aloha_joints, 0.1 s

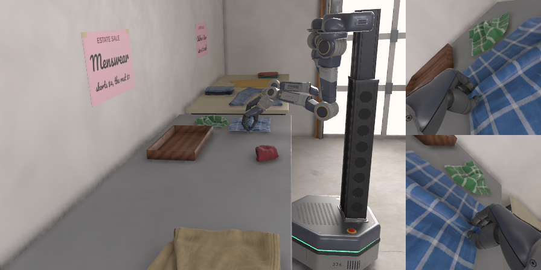R joints -8 -7 12 102 4 -53 -3, 450 -221 773, 8 0 -100, 100 -2 8, 0, tips 16 42 122, 21 56 124, 4 57 124, -13 54 122, -28 57 109. L joints -48 6 13 90 -25 -61 37, 459 3 773, 8 -1 -100, -99 6 -8, 0, tips 16 -42 122, 20 -56 124, 4 -57 124, -13 -55 122, -28 -57 109. Torso joints 599. Base. Camera 389 1973 1357, 16 -94 -30, -99 -15 -5
[-0.840, 0.111, 0.227, 1.567, -0.436, -1.062, 0.643, 0.00, 0.016, -0.042, 0.122, 0.020, -0.056, 0.124, 0.004, -0.057, 0.124, -0.013, -0.055, 0.122, -0.028, -0.057, 0.109, -0.144, -0.128, 0.213, 1.785, 0.063, -0.932, -0.052, 0.00, 0.016, 0.042, 0.122, 0.021, 0.056, 0.124, 0.004, 0.057, 0.124, -0.013, 0.054, 0.122, -0.028, 0.057, 0.109, 0.599, 0.000, 0.000, 0.000]

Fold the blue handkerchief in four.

[-0.836, 0.120, 0.229, 1.555, -0.435, -1.058, 0.639, 0.00, 0.016, -0.047, 0.121, 0.021, -0.052, 0.123, 0.004, -0.055, 0.124, -0.013, -0.054, 0.122, -0.027, -0.056, 0.109, -0.143, -0.123, 0.214, 1.778, 0.064, -0.929, -0.054, 0.00, 0.016, 0.047, 0.121, 0.021, 0.052, 0.123, 0.004, 0.055, 0.124, -0.013, 0.054, 0.122, -0.028, 0.055, 0.109, 0.599, 0.000, 0.000, 0.000]
